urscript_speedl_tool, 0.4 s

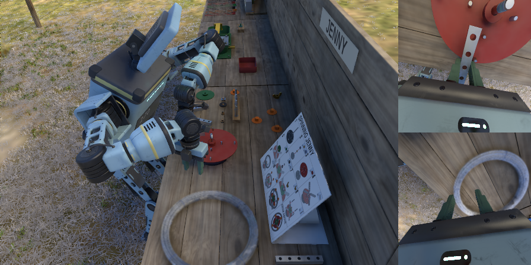R -84 767 757, 0 100 0, 89 0 -46, 48. L -117 846 1074, -1 100 -1, -8 -1 -100, 20. Base. Camera 1811, -5 62 78, 100 8 0

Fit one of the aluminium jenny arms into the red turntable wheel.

speedl(in_tool([0.000, 0.000, 0.000, 0.00, 0.00, 0.00]), a=5) # right
rq_move(143) # right
speedl(in_tool([-0.001, 0.010, 0.006, 0.00, 0.00, 0.00]), a=5) # left
rq_move(255) # left
set_base([0.000, 0.000, 0.000])
